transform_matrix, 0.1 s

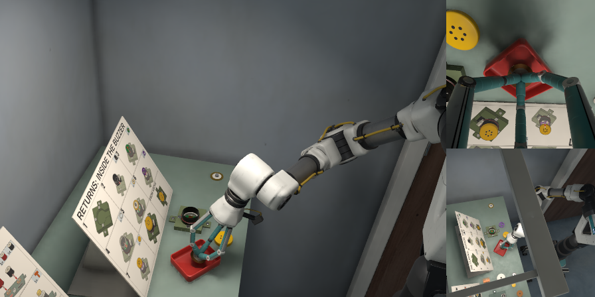R 539 -29 841, 34 12 -93, 18 97 19, 0, tips 0 -6 198, 6 4 198, -5 3 198. Base. Camera 307 753 1749, 20 -80 -57, -95 -30 8
matrix: -0.924 0.179 0.339 0.539 0.230 0.966 0.118 -0.029 -0.306 0.187 -0.933 0.841; gripper: 0.000; thumb: 0.000 -0.006 0.198; index: 0.006 0.004 0.198; middle: -0.005 0.003 0.198
base: 0.000 0.000 0.000

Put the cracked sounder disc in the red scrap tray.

matrix: -0.923 0.178 0.342 0.539 0.228 0.967 0.112 -0.029 -0.311 0.182 -0.933 0.830; gripper: 0.002; thumb: 0.000 0.004 0.195; index: -0.008 -0.004 0.192; middle: 0.008 -0.004 0.192
